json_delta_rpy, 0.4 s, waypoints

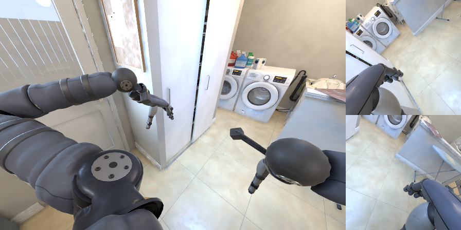R 440 63 298, 0 0 -100, 100 0 0, 96, tips 15 -12 123, 21 106 124, 4 106 125, -13 107 122, -28 104 102. L 299 428 359, 0 0 -100, -100 0 0, 96, tips 15 12 123, 21 -106 124, 4 -106 125, -13 -107 122, -28 -104 102. Base. Head 54 34. Camera 107 72 664, 49 67 -56, 81 -59 0

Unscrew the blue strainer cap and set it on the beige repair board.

{"right": {"position": {"x": -3.5, "y": -0.3, "z": 1.5}, "rotation": {"roll": 0.0, "pitch": -0.3, "yaw": 0.0}}, "left": {"position": {"x": -3.7, "y": -0.4, "z": 1.2}, "rotation": {"roll": 0.0, "pitch": -0.3, "yaw": 0.0}}, "base": {"forward": -0.6, "left": 0.0, "turn_left": -2.0}}
